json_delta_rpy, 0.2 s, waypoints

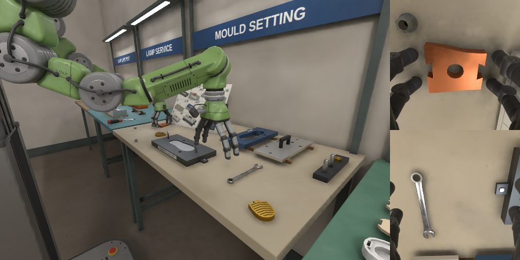R 443 -354 100, 0 0 -100, 0 100 0, 126, tips 18 -74 147, 18 74 147, -18 74 147, -18 -74 147. L 605 332 15, 0 0 -100, 99 11 0, 79, tips 18 48 147, 18 -48 146, -18 -48 147, -18 47 147. Base. Camera 60 -765 325, 57 77 -29, 80 -60 -3

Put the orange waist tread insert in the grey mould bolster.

{"right": {"position": {"x": 0.4, "y": 0.3, "z": 0.0}, "rotation": {"roll": 0.0, "pitch": 0.1, "yaw": 0.0}, "index": {"index_x": 0.0, "index_y": -0.1, "index_z": 0.0}, "middle": {"middle_x": 0.0, "middle_y": -0.1, "middle_z": 0.0}}, "left": {"position": {"x": -0.2, "y": 0.0, "z": 0.1}, "rotation": {"roll": 0.0, "pitch": -0.2, "yaw": 0.0}, "grip": 0.60, "thumb": {"thumb_x": 0.0, "thumb_y": -3.0, "thumb_z": 0.0}, "index": {"index_x": 0.0, "index_y": 3.0, "index_z": 0.0}, "middle": {"middle_x": 0.0, "middle_y": 3.0, "middle_z": 0.0}, "ring": {"ring_x": 0.0, "ring_y": -3.0, "ring_z": 0.0}}, "base": {"forward": -0.2, "left": -0.1, "turn_left": 0.0}}
